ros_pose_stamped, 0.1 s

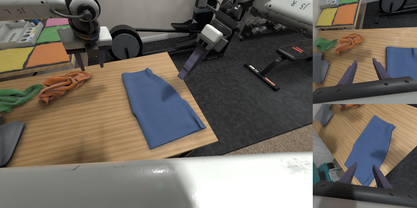R 483 -136 1010, -13 44 -89, 69 -61 -39, 60. L 538 237 1018, 29 39 -87, 50 -84 -20, 60. Base. Head -3 57. Camera 140 -4 1330, 54 -3 -84, -5 -100 0
right_pose: {position: {x: 0.4831, y: -0.1356, z: 1.0097}, orientation: {x: -0.896, y: -0.378, z: -0.027, w: 0.232}}
right_gripper: {position: 0.0605}
left_pose: {position: {x: 0.5384, y: 0.2374, z: 1.0184}, orientation: {x: -0.939, y: -0.235, z: -0.195, w: 0.157}}
left_gripper: {position: 0.0601}
base: {forward: 0.0000, left: 0.0000, turn_left: 0.000}
head: {pan: -0.051, tilt: 1.000}

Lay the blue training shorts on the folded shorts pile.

right_pose: {position: {x: 0.4900, y: -0.1390, z: 1.0087}, orientation: {x: -0.880, y: -0.413, z: -0.038, w: 0.233}}
right_gripper: {position: 0.0614}
left_pose: {position: {x: 0.5330, y: 0.2271, z: 1.0166}, orientation: {x: -0.958, y: -0.167, z: -0.173, w: 0.154}}
